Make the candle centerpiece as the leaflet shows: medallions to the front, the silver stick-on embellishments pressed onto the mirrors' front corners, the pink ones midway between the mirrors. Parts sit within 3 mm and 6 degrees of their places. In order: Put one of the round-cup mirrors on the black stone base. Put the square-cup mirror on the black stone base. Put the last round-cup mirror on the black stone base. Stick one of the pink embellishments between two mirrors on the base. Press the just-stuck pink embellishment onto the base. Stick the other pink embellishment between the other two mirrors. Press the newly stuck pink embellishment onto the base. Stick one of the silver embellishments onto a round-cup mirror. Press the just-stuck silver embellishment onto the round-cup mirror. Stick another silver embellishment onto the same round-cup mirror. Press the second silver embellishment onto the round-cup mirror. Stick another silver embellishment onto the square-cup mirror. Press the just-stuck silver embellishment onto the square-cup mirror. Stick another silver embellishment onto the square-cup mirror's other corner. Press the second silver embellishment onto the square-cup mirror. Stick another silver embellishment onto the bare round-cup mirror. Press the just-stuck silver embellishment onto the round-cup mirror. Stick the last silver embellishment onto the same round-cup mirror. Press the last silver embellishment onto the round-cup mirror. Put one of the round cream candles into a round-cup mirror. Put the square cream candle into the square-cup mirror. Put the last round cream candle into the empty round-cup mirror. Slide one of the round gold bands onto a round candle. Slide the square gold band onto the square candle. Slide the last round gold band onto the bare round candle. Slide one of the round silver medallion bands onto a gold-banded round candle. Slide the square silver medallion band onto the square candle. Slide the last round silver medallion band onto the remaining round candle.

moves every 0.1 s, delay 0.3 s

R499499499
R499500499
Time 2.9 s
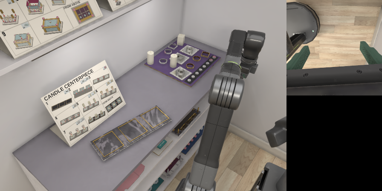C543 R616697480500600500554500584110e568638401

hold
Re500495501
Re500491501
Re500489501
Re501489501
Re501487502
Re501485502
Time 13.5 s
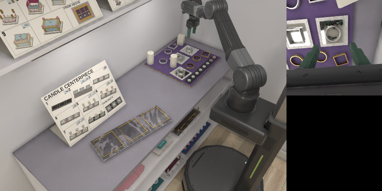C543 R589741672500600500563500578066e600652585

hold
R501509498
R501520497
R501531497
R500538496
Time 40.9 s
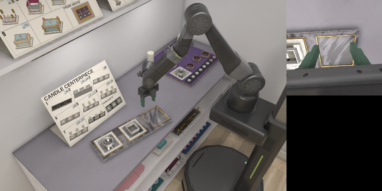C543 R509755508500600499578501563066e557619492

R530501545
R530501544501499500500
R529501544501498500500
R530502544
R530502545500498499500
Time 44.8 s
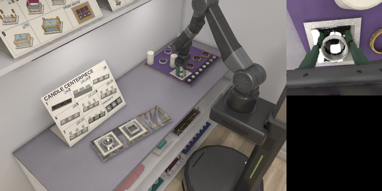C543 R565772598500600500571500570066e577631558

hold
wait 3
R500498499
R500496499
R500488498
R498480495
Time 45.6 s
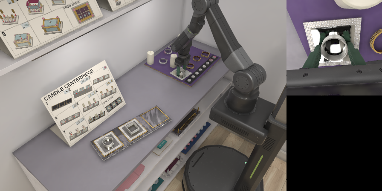C543 R565772598500600500571500570055e577631558

R492475482500501500500
R486477468
R481483459500501500500
R479490455500502500500
R478495453500502500500
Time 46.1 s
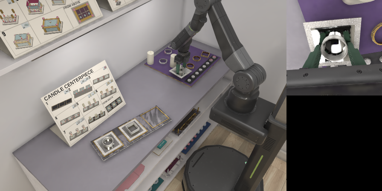C543 R562762591500600500572500570055e578622549

R478497453
R479497453499502500500
R479497453
R478498453500502501500
R478498453500502501500
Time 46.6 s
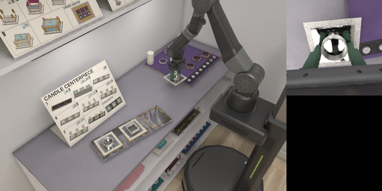C543 R551760568500600500574500568055e572618535

R478498454499502500500
R479498454499502500500
R478498453
R478498453500502501500
R478498454
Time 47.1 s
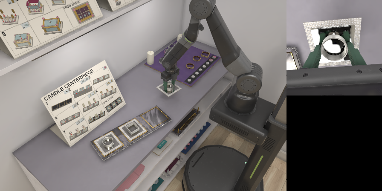C543 R537759540500600500577500564055e564615514

R478498454499502500500
R478498453499502500500
R479499454
R480500456500501500500
R482502460500502500500
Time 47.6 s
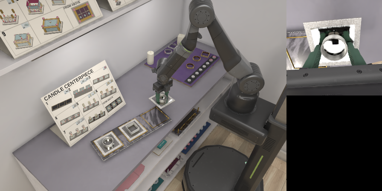C543 R525758513500600500579500562055e560616495

R487506472
R493509485499500501500
R498506494
hold
hold
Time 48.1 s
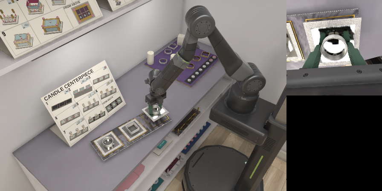C543 R517761495500600500580500560055e556620483

hold
hold
hold
R501499502
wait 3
R502505499
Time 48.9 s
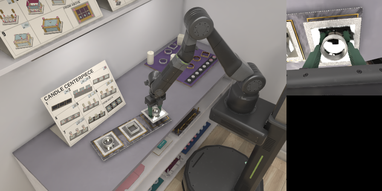C543 R516762495500600500580500560055e556620483

R502512499
R501514500
R501512500
R502509500
R501506500
R501504500
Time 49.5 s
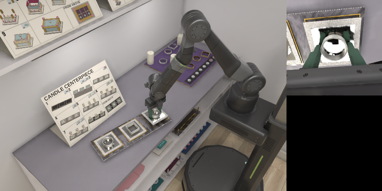C543 R517766495500600500580500560055e553623483

R501503500
R501502500
hold
hold
R501499500
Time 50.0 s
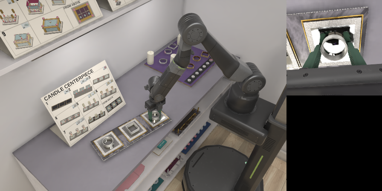C543 R517770495500600500580500560055e550626483

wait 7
R501499500500500500511
hold
hold
hold
hold
hold
R501498500
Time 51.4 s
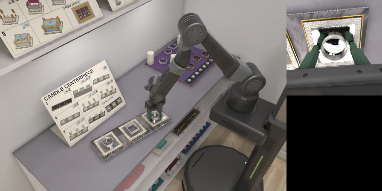C543 R516770495500600500580500560066e550626483

R502494500
R502488500
R501483500
R501482500
R502489500
hold
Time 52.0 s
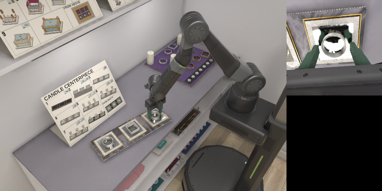C543 R517766495500600500580500560066e554623483

hold
R505494506500501500465
R511487514500502500500
R520487525500505500500
R528492534500507500500
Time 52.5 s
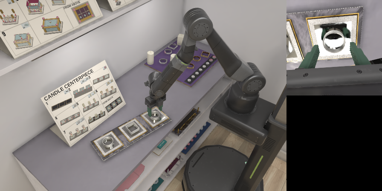C543 R517763495500600500580500560066e555621483

R532496540500508500500
R533498541500509500500
R533499541500510500500
R533500541501510500500
R533500542501510500500
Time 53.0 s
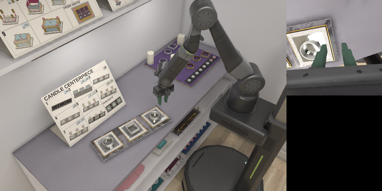C543 R530758512500600500586500550031e561615493

R533500541501511500500
R533501541500511500500
R533501541500511500500
R533500542501511500500
R533500541501511499500
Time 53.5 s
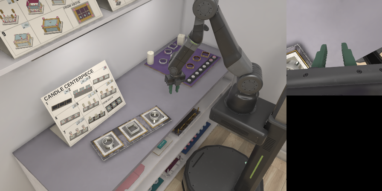C543 R548759535500600500595500532031e567612510

R533501541501511499500
R533501541501512500500
R533500541500512500500
R532500542500511499500
R532501542501511499500
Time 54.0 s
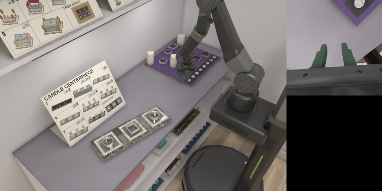C543 R567759561499600500600501508031e578613533

R533501541501512500500
R533501541501512500500
R532500541501512499500
R532500541501511499500
R532501541500511500500
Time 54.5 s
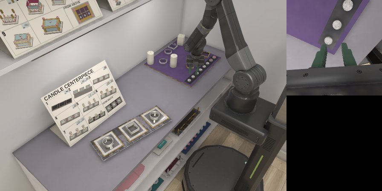C543 R585760584499600500599501486031e590615549

R532501541500511500500
R533500540501511499500
R532500540501511499500
R532500540501511500500
R532500540500510500500
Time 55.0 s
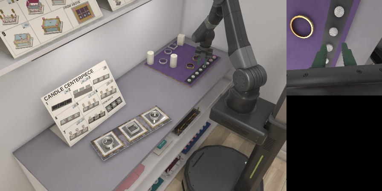C543 R603761607500600500594500465031e603621563

R532500540500510500500
R532501540501510500500
R532501540501509499500
R531502538501508499500
R528504534501507500500
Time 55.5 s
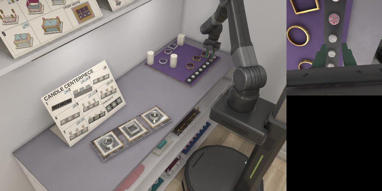C543 R621761631499600500585500447031e615629574

R520508524500505500500
R511510513500503500500
R504506505
hold
hold
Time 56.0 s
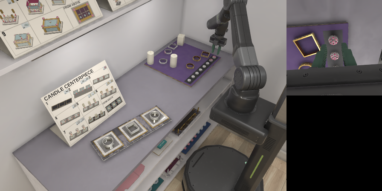C543 R633765646500600499578500438031e622638582

hold
hold
R499499498
hold
R499499498
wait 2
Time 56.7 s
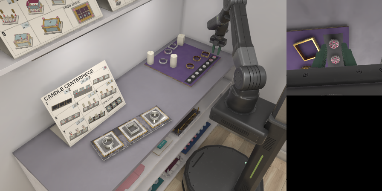C543 R633766647500600500578500437031e623640583

hold
R499505498
R498511497
R498514497
R499513498
R500510498
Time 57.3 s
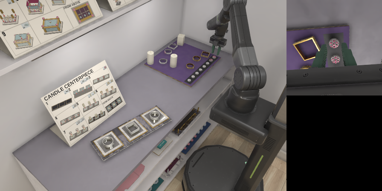C543 R633767647500600500578500437031e622641584

R500506499
R500503499
hold
hold
hold
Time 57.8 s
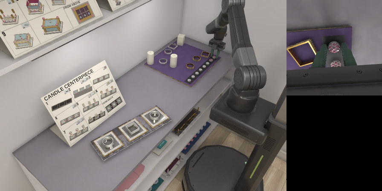C543 R632773646500600500578500437031e622645586

R500499498501500500482
hold
hold
hold
hold
hold
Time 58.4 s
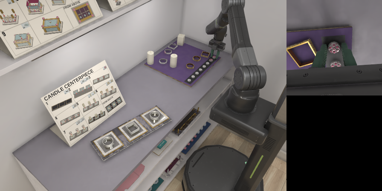C543 R632774646500600500578500437029e622644586

hold
R500498499
R500492499
R499483498
R492477490
R481476477
R472481467499501500500
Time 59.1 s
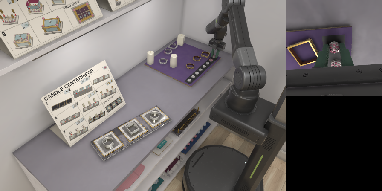C543 R632770646500600501578501437023e622642584

R468488462
R466493461500502500500
R466496460
R465498459500501500500
R465499459
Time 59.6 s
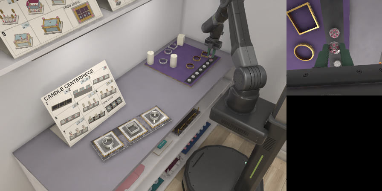C543 R617762629500600500577500436023e613629573

R465499460499502500500
R466498460
R466498459500501501500
R465498459500502501500
R465499460
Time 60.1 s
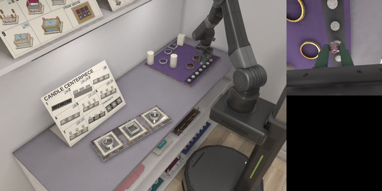C543 R598761607501600500575499434023e600621562

R465499460500501500500
R466499459500502500500
R466498459
R466498460500502501500
R465499460
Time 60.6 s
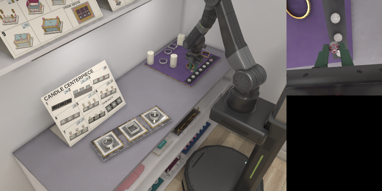C543 R578761585501600501573500431023e586617548

R465499460499501500500
R466499460499502500500
R466499460
R466499460500502501500
R465499460
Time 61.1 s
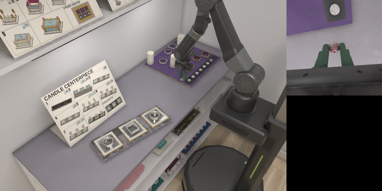C543 R559761562501600501570500429023e573615532

R465499461499502501500
R466499461
R466498460499501500500
R466498460500502500500
R466499461
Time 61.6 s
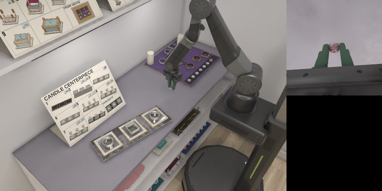C543 R540760540500600500568500427023e564616515

R466499461499502501500
R466499461
R466499461500501500500
R466499460500502500500
R466498461
